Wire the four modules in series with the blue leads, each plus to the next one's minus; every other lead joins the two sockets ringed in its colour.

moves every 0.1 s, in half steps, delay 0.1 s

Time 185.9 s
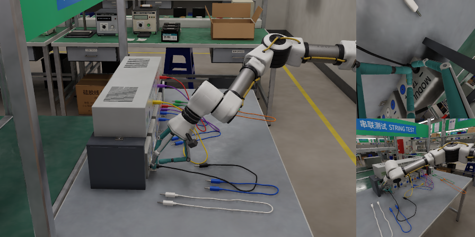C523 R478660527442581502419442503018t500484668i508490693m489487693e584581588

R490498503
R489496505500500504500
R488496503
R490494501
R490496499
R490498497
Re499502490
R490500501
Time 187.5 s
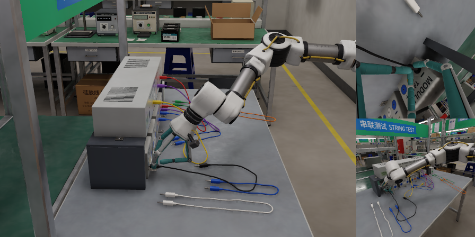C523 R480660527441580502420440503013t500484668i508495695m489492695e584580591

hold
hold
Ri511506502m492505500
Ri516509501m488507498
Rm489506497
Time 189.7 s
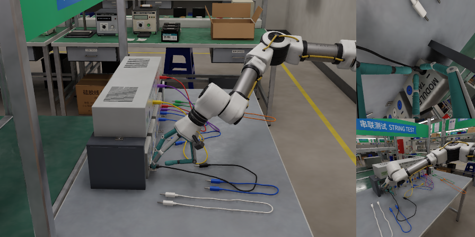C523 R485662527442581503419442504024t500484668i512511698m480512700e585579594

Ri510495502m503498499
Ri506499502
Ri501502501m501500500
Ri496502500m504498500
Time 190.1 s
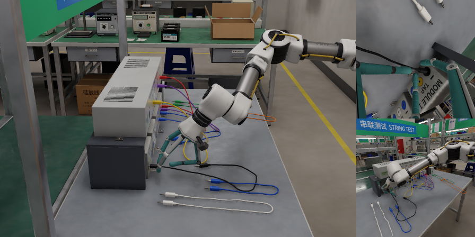C523 R487662527443582503418443504025t500484668i519509700m483510699e585578594

Ri487495496m512493496
Ri488494496
Ri488494496m512493496
Ri488494495m512494495
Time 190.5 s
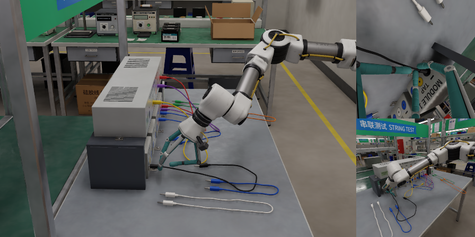C523 R486662527443582503418443504009t500484668i508503697m493503696e585578594

R502498498
hold
Rm510497496
Ri489497496
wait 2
R498494500
R490492499
R482490500
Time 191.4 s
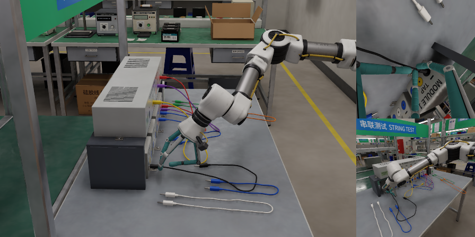C523 R486662527443582503418443504008t500484668i508503696m493502696e585579593

R476488501
R472488501
R468488502
R464488502i490505498m510505498
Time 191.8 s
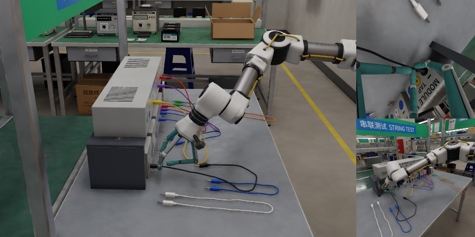C523 R484661527443582503418443504010t500484668i507494694m493494694e585579591

R461488504i492509500m507508500
Ri492508500m508508500
hold
R482492502
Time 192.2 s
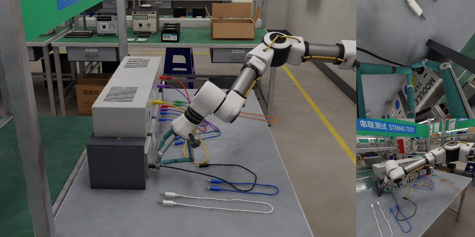C523 R480661527444583503418444504018t500484668i506487692m491487692e585580589

hold
hold
hold
R498496502
R510500501
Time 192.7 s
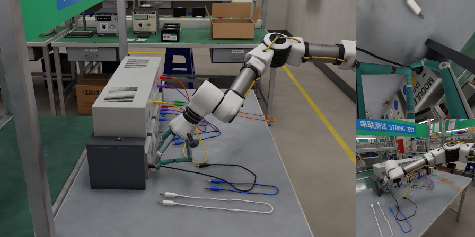C523 R480661527444583503418444504019t500484668i506486691m490486692e584580589

R522502500e502492516
R528504501
R522502500
Ri492503498
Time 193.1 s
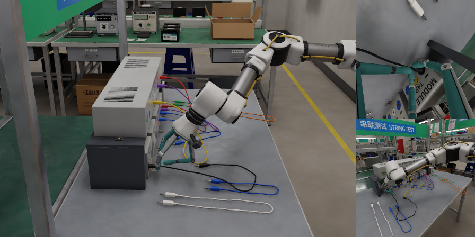C523 R483661527443582503418443504009t500484668i507497695m492497695e585579592

R508498499i490499496m509500497
Ri489497496
Rm508500498
Ri490499497
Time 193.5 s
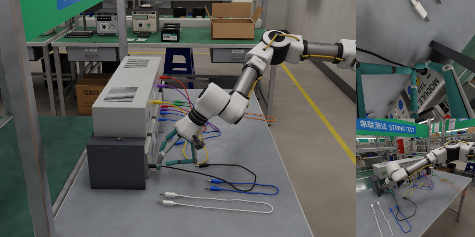C523 R484662527443582503418443504008t500484668i507499695m492498696e585579592

Ri505503499m495503499
hold
Ri505502499m495502499
Ri508504501m493505501
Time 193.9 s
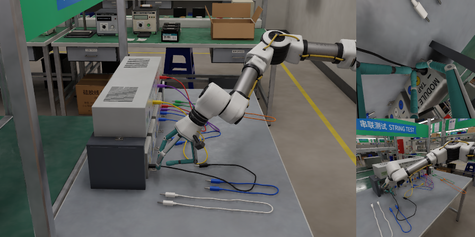C523 R484662527443582503418443504015t500484668i512502694m486501695e585579592

Ri507507503m494507503
Ri504506503m497506503
Ri500504503m501504503
Ri500502502m501502502
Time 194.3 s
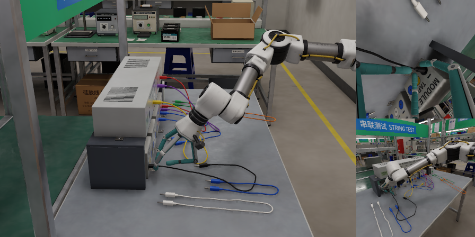C523 R484662527443582503418443504024t500484668i517509698m483509698e585579592

hold
Ri500501501
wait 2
R514480498
R527458497500498500500
R542428499500488500500
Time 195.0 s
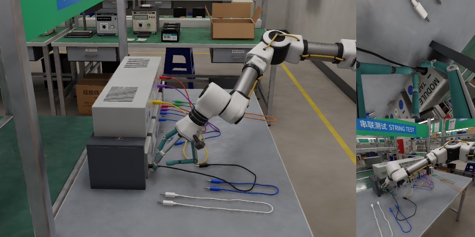C523 R485661527443582503418443504024t500484668i517510699m483509699e585577593

R558408500500474500500e519440566
R572410508500462500500e527436587
R581420513500456500500
R590446520500454500500
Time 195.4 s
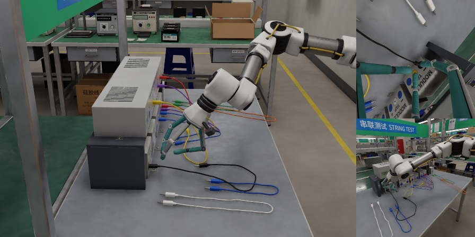C523 R495647527443582494419442491024t500484668i517510699m483509699e589568606

R598466525500452500500
R605480530500452500500e548484614
R611488532500454498500e552488610
R603492530500464498500e548490592
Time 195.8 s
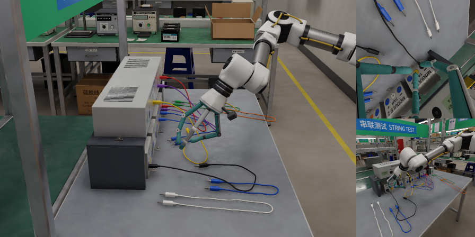C523 R510642531446581480424442471024t500484668i517510699m483509699e596564623

R588498524500474498500e539494569
R559500513e525502545
Re513502524
hold
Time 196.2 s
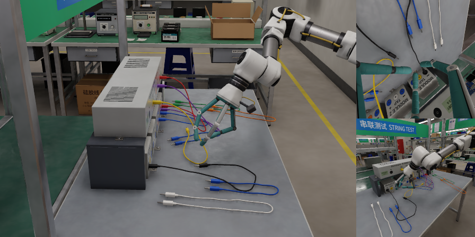C523 R521642534448582474427442463024t500484668i517510699m483509699e601563632

hold
R502498498
hold
hold
hold
